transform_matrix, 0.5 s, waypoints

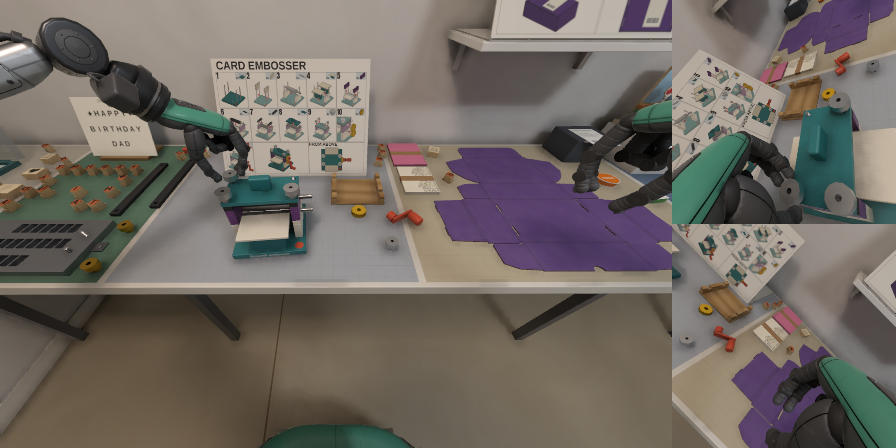R 421 -338 214, 0 0 -100, 98 20 0, 24, tips 15 27 125, 23 66 126, 6 67 126, -10 41 66, -21 39 59. L 571 209 146, -1 -1 -100, -64 77 0, 27, tips 14 -26 124, 24 -68 126, 6 -68 125, -10 -40 66, -21 -39 59. Base. Head 0 32. Camera 197 0 389, 69 0 -72, 0 -100 0
right matrix: -0.198 0.980 -0.001 0.421 0.980 0.198 -0.002 -0.338 -0.002 -0.001 -1.000 0.214; gripper: 0.024; thumb: 0.015 0.027 0.125; index: 0.023 0.066 0.126; middle: 0.006 0.067 0.126; ring: -0.010 0.041 0.066; little: -0.021 0.039 0.059
left matrix: -0.767 -0.641 -0.009 0.571 -0.641 0.767 -0.006 0.209 0.010 0.001 -1.000 0.146; gripper: 0.027; thumb: 0.014 -0.026 0.124; index: 0.024 -0.068 0.126; middle: 0.006 -0.068 0.125; ring: -0.010 -0.040 0.066; little: -0.021 -0.039 0.059
base: 0.000 0.000 0.000
head: -0.001 0.553

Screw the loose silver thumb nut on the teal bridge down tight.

right matrix: -0.198 0.980 -0.001 0.421 0.980 0.198 -0.002 -0.338 -0.002 -0.002 -1.000 0.214; thumb: 0.015 0.026 0.125
left matrix: -0.767 -0.642 -0.001 0.569 -0.642 0.767 -0.005 0.206 0.004 -0.003 -1.000 0.146; gripper: 0.022; thumb: 0.015 -0.029 0.124; index: 0.024 -0.063 0.126; middle: 0.006 -0.064 0.125; ring: -0.010 -0.040 0.065; little: -0.022 -0.039 0.058
head: 0.001 0.553
